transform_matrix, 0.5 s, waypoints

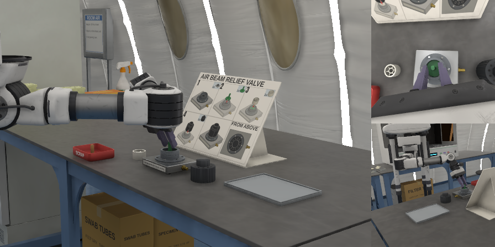R 728 313 82, 44 29 -85, 54 -84 -1, 25. Base. Camera 231 -1321 464, 31 93 -18, 95 -32 0
matrix: 0.720 0.537 0.440 0.728 0.453 -0.843 0.289 0.313 0.526 -0.009 -0.851 0.082; gripper: 0.025
base: 0.000 0.000 0.000

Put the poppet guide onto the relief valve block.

matrix: 0.654 0.644 0.397 0.697 0.548 -0.765 0.338 0.387 0.521 -0.004 -0.854 0.094; gripper: 0.062
